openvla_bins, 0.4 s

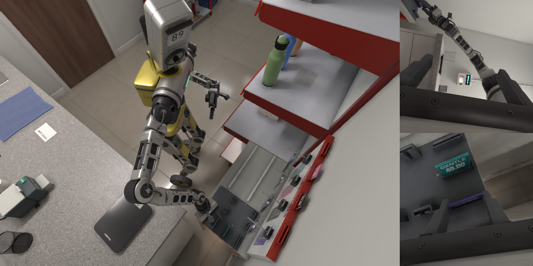R 76 445 965, 43 76 49, -71 62 -32, 54. L 64 -127 1065, -14 79 -60, -4 -61 -79, 110. Base. Camera 1843, -5 -51 -86

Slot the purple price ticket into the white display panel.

128 116 106 128 128 128 119 128 128 128 128 128 128 255 128 128 128
